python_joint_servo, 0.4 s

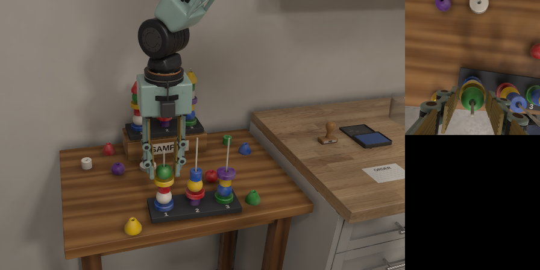R joints -39 48 97 0 35 44, 664 520 147, 0 0 -100, -7 -100 0, 52. Torso joints 253. Base. Camera -197 729 720, 83 -30 -47, -31 -95 5
arm.servo_j([-0.689, 0.835, 1.694, -0.006, 0.612, 0.766])
arm.gripper.move(0.052)
torso.move(0.253)
base.move(0.000, 0.000, 0.000)

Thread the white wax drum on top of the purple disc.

arm.servo_j([-0.664, 0.860, 1.611, -0.008, 0.668, 0.741])
arm.gripper.move(0.044)
